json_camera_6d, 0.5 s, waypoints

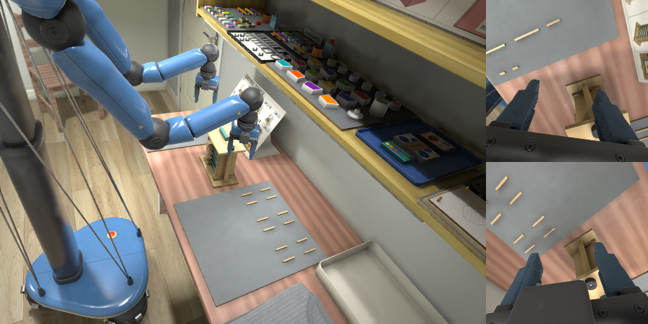R -10 -31 1100, -17 75 64, -98 -16 -8, 70. L -171 -277 1378, -17 75 64, 98 21 1, 70. Base. Camera 954, 17 -75 -64
{"right": {"position": [-0.010, -0.031, 1.100], "rotation": [-0.039, 0.642, -0.766, -0.985, -0.155, -0.080], "gripper": 0.070}, "left": {"position": [-0.171, -0.277, 1.378], "rotation": [0.127, -0.627, 0.768, 0.978, 0.209, 0.009], "gripper": 0.070}, "base": [0.000, 0.000, 0.000]}

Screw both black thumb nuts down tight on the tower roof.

{"done": true}
